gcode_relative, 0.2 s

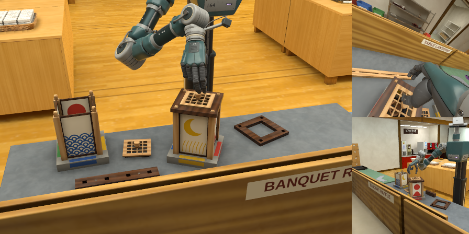R 525 -179 292, 13 14 -98, 90 -43 6, 52, tips 15 13 125, 24 80 126, 7 80 126, -10 40 66, -22 39 60. Base. Camera 1522 -503 800, -83 20 -51, 23 97 0

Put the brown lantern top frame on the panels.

G91 G1 X-1.5 Y46.1 Z-4.5 A-1.2 B0.8 C6.3 S51.5
